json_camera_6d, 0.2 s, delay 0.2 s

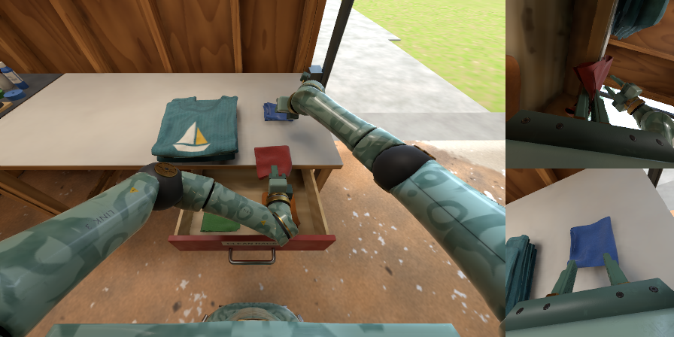R 124 -230 706, -15 -16 97, 99 1 16, 49. L 72 7 602, 2 -66 75, -2 -75 -66, 7. Base. Head 0 52. Camera 1296, 0 -62 -78
{"right": {"position": [0.124, -0.230, 0.706], "rotation": [0.037, -0.987, -0.156, 0.987, 0.012, 0.159], "gripper": 0.049}, "left": {"position": [0.072, 0.007, 0.602], "rotation": [-1.000, 0.002, 0.024, -0.017, -0.750, -0.661], "gripper": 0.007}, "base": [0.000, 0.000, 0.000], "head": [-0.001, 0.900]}

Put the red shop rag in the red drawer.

{"right": {"position": [0.124, -0.230, 0.706], "rotation": [0.037, -0.987, -0.156, 0.987, 0.012, 0.159], "gripper": 0.049}, "left": {"position": [0.071, -0.006, 0.581], "rotation": [-1.000, 0.003, 0.025, -0.017, -0.804, -0.594], "gripper": 0.007}, "base": [0.000, 0.000, 0.000], "head": [-0.001, 0.899]}
